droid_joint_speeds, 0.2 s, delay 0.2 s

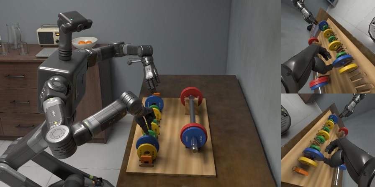R joints 71 68 -52 114 102 -67 -56, 463 -233 150, 34 0 -94, -1 100 0, 20, tips 15 29 125, 24 64 125, 6 64 125, -10 40 66, -21 39 60. L joints 83 65 -65 119 98 -62 -45, 458 186 154, 34 1 -94, -2 100 0, 20, tips 15 -29 124, 24 -64 125, 6 -64 125, -10 -40 66, -21 -39 60. Torso joints 193. Base. Camera 615 -1563 951, -12 90 -42, 99 11 -3

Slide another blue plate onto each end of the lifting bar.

[0.00, 0.00, 0.00, 0.00, 0.00, 0.00, 0.00, 0.79, 0.000, 0.000, 0.000, 0.000, 0.000, 0.000, 0.000, 0.000, 0.000, 0.000, 0.000, 0.000, 0.000, 0.000, 0.000, -0.01, 0.00, 0.00, 0.00, 0.00, 0.01, -0.01, 0.79, 0.000, 0.000, 0.000, 0.000, 0.000, 0.000, 0.000, 0.000, 0.000, 0.000, 0.000, 0.000, 0.000, 0.000, 0.000, 0.000, 0.000, 0.000, 0.00]
